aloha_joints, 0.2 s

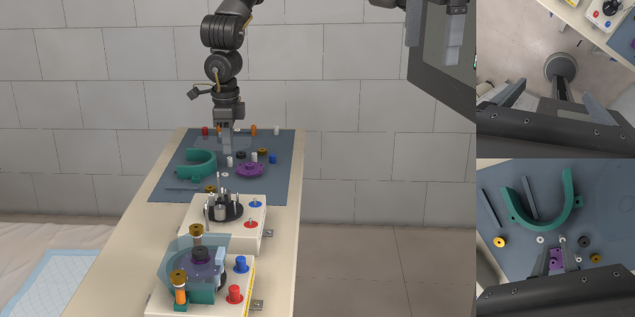R joints 100 43 -125 101 -61 2 -15, 506 -348 61, 0 0 -100, -31 -95 0, 23. L joints 143 27 -83 144 -59 51 -135, 255 141 403, 0 0 -100, 0 -100 0, 110. Torso joints 828. Base. Camera 684 932 623, -14 -90 -42, -98 18 -4
[2.503, 0.471, -1.444, 2.513, -1.037, 0.885, -2.355, 1.00, 1.740, 0.742, -2.182, 1.769, -1.062, 0.027, -0.264, 0.21, 0.828, 0.000, 0.000, 0.000]

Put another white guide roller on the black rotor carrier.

[2.503, 0.472, -1.444, 2.513, -1.037, 0.885, -2.356, 1.00, 1.734, 0.771, -2.191, 1.766, -1.054, 0.018, -0.294, 0.21, 0.828, 0.000, 0.000, 0.000]
